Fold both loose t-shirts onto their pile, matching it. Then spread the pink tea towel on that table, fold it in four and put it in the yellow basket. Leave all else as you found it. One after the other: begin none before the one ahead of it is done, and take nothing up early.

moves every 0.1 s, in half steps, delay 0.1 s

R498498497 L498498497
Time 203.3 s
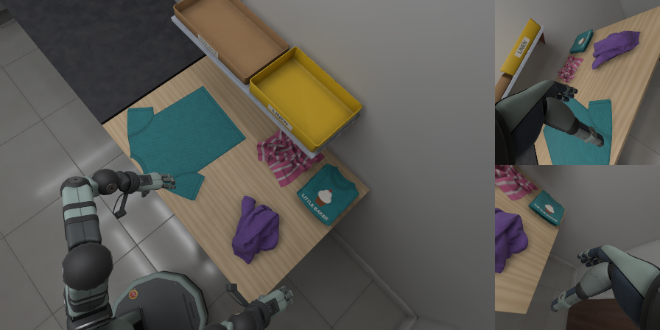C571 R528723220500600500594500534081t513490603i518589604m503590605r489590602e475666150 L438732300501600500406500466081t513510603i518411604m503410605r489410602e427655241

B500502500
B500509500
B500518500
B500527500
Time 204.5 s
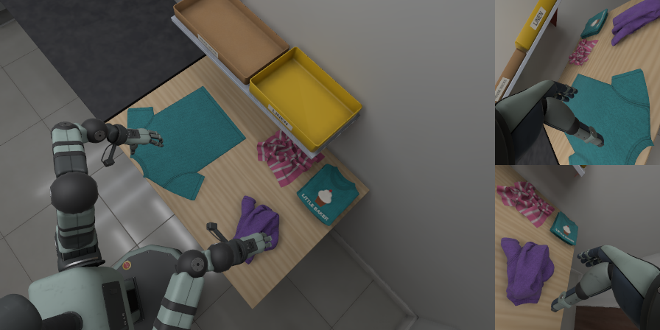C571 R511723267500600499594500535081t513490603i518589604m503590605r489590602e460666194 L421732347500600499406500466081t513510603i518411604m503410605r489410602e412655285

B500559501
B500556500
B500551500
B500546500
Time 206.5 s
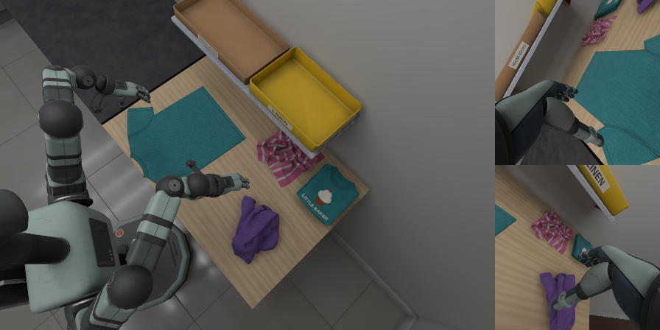C571 R498724301500600499592501539081t513490603i518589604m503589605r489589602e447665230 L410732380500600499405500468081t513510603i518412604m503411605r489411602e399655322

R490510465500474500500t500510503i500495502m500497501r500497500 L550506453503514500500t500490503i500505502m500503501r500503500e509494463
R488510459501470502500t500502501i500498501m500497500 L558506444503516500500t500497501i500502501m500503500
R487510454501466502500t500505501i500496501r500497500 L565508441502518499500t500496501i500504501m500501500r500503500
R487512454500464500500t500513502i500493502m500496500 L567510439502518499500t500502499i500499499r500501500
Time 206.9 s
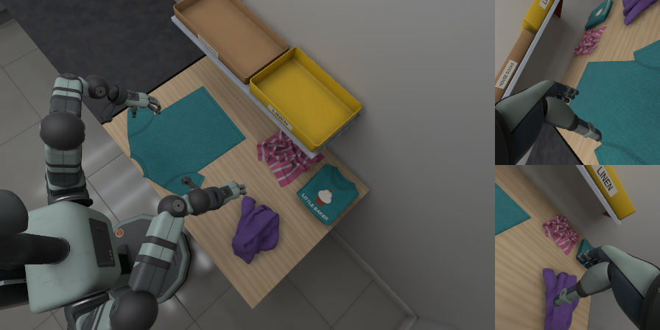C571 R496726292500600499581501558077t512495605i518584606m503585605r490586602e452664215 L423734369501600501402501479076t513504605i518416606m503414605r490414602e403655313

R485512456500464500500t500501500i500500499m500499500r500498500 L567510439502518499500t500499500i500502500m500503500r500504500
R485512456500466500500t500498499i500500499r500497500 L567508439502518499500t500499500i499500500m500501500e518506455
R485514456500466500500t501500500i500501500m500498500r500496500 L567508439502518499500t500489501i500506501m500504500r500504500e514506456
R485514456501466502500t500495499i500501500m500499500r500499500 L565508441503518500500t500499500i500502500m500502500r500502500e519510459
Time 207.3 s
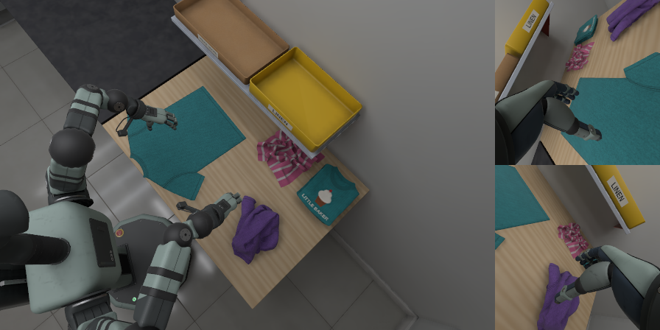C571 R493730282500600499561500579070t513500606i518583606m503583605r490581602e455665200 L440736355501600503400501494068t513499606i517420606m503417605r490419602e408657303

R485512456501466502500t500498499i500497500m500496500r500497500 L565510441503518500500t500499499i500503499m500504500r500503500e511506466
R487514454500464500500t500499499i500499499m500496500r500497500 L567510439502518499500t500501499i500501499m500505500r500503500e499500473
R485514456500464500500i500499498m500496499r500495500 L565508441502518499500i500503500r500504500e489496483
R484512457500466500500t500502499i500498498m500495500 L565508441502518499500i500501500m500501500e484492492
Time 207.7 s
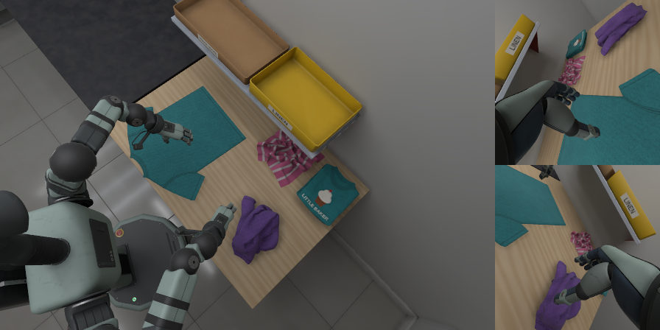C571 R490733273500600500537500593067t513499605i517578607m503579605r490578602e457669187 L455739342501600504400501508065t513499605i517422605m503422605r490423602e408657296

R486512457500466500500t500503499m500495500r500496500 L565508441502518499500t500491501i500506501m500502500r500504500e484492502
R486512457498464501500t500504500i500500499 L565508441502518499500t500499500i500501500m500501500r500501500e489494512
R486512457498464501500t500506500i500497500m500496500r500496500 L566508442502520499500t500498500i500503500m500505500r500504500e495496517
R486514457500466500500t500504500i500499500m500499500 L566508442502518499500t500500499m500505500e505502519
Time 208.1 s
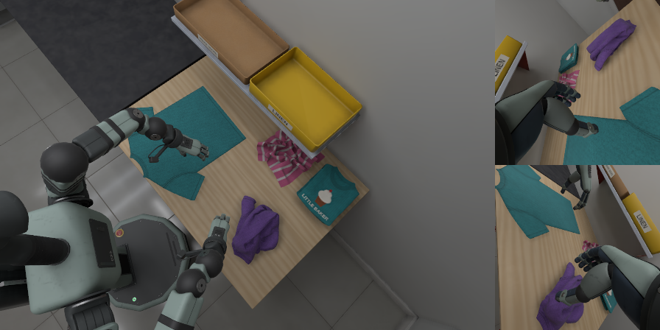C571 R488736263500600500512500599058t513504604i517575605m503573605r490573602e457673177 L470741330502600505402501522058t513496605i517425606m504425605r490426602e405656298

R485514458500466500500t500512500i500494500m500497500r500496500 L565508441502518499500i500503500m500505500r500504500e515508516
R486512457500466500500t500502500i500498500r500498500 L567508439502518499500t500497500i500503500m500504500r500503500e521510519
R486512457500466500500t500503500i500495500m500495500r500497500 L565510441502518499500t500495500i500503500m500505500r500504500e526514520
R485512458500466500500t500503500i500498500m500499500r500497500 L564510442502518499500i500503500e532520515
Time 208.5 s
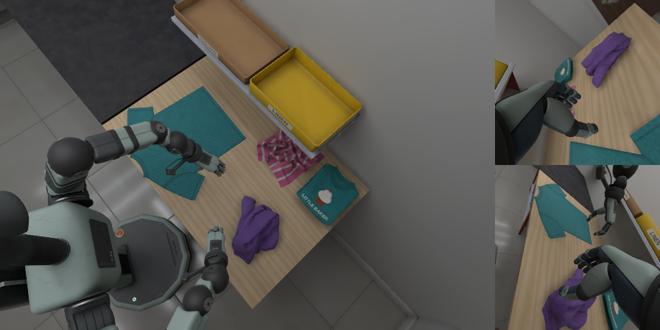C571 R485739255500600501489499599049t513509605i517571605m504571605r490571602e457677170 L484742319503600506406500533051t513493605i517428606m504430605r490430602e409657301

R485512458498464501500t500512499i500494500m500497500r500496500 L565510443502518499500t500496500i500504500m500504500r500503500e536524517
R485512458498464501500t500502500i500498500r500498500 L565508443502518499500t500496500r500502500e541530513
R486512460500466500500t500501500i500496500m500495500r500497500 L563508445500518497500t500496500i500504500m500503500r500503500
R487512462500468500500t500503500i500497500m500498500 L559508446502518499500t500498500i500501500m500501500e543534509
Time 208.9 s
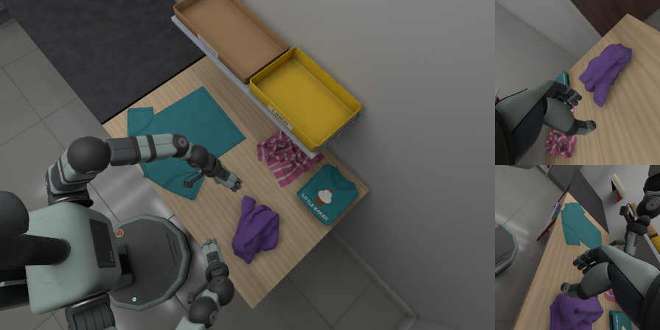C571 R483742246500600501463499593040t513514604i517567605m504567605r490567602e456678166 L499745306504600507411500546042t513488605i517433606m504434606r490433602e417663303

R488510466499472498500t499500500i500499500r500499500 L551506452502514499500t500490499i500506499m500504499r500503500e538534513
R490508475499478498500i500499500m500499500r500498500 L539504466499510498500t500498500i500503500m500502500
R491504482498484501500t500499500i500499500m500497500 L527504476499508498500t500495499i500504499m500503499
R494500492498492501500 L513500487t500503500i501500500m500499500
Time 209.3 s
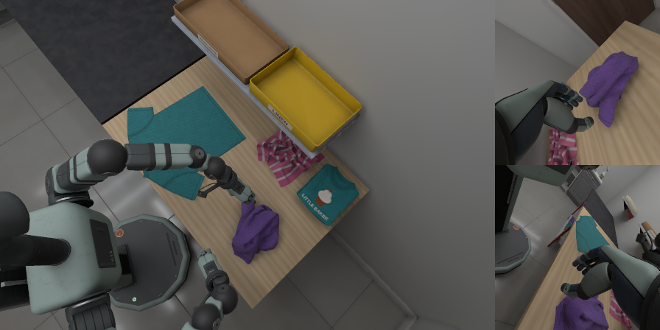C571 R481744240500600501448499585037t512515604i517565605m504565605r490565602e455678166 L508746298504600507416500554033t513483604i517437605m504437605r490436602e423669305

R496500498i500499500 L500498497502502499500m500499500
hold
Li500499500
hold
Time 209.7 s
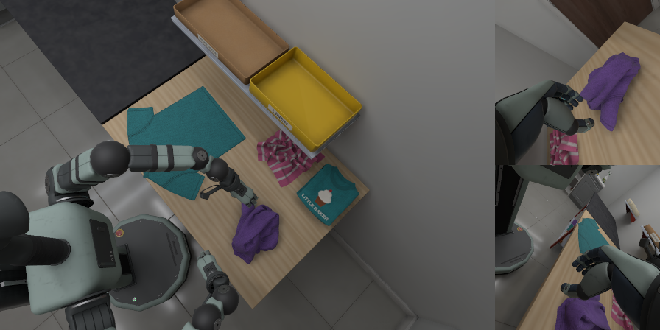C571 R481744239500600500447500585036t513515604i517564605m504563605r490564602e455678166 L509746298505600508416500554036t513485604i518436605m504436605r490436602e423669304

L498500501
R497498502
hold
hold
R496498501
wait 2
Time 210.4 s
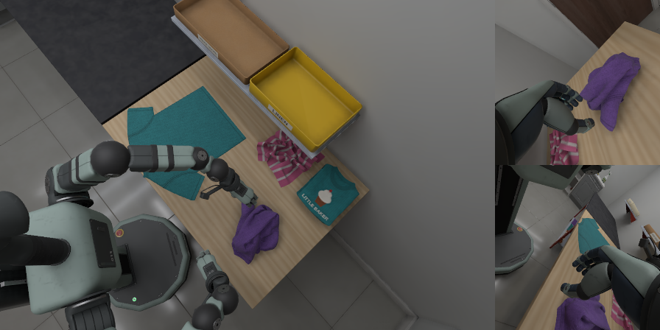C571 R481744239500600500447500585036t513515604i517564605m504563605r490564602e454678166 L509746298505600508416500554037t513485604i518436605m504436605r490436602e423670304

B500503500
B501511500
B501523500
B502535500
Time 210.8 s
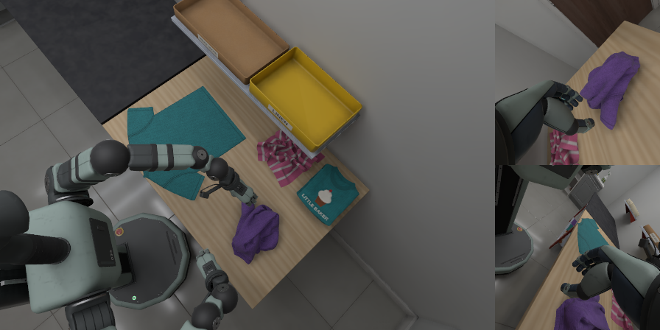C571 R479744245500600501447499585036t513515604i517564605m504563605r490564602e453678170 L507746303505600508416499554037t513485604i518436605m504436605r490436602e422669309

B502546500
B503554499
B503561499
B503564499
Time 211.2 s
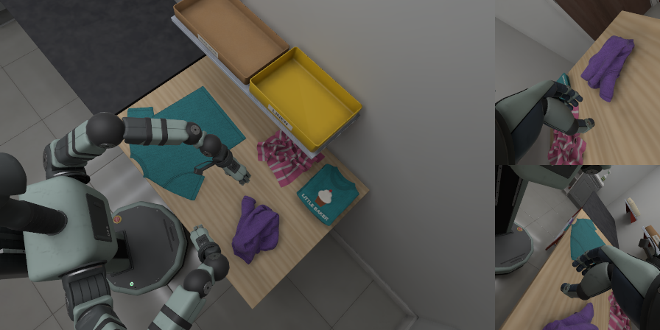C571 R472744266500600500447500585036t513515604i517564605m504563605r490564602e446678192 L501746324505600508416500554037t513485604i518436605m504436605r490436602e415669331

B503564500
B503563500
B502558499
B502554499
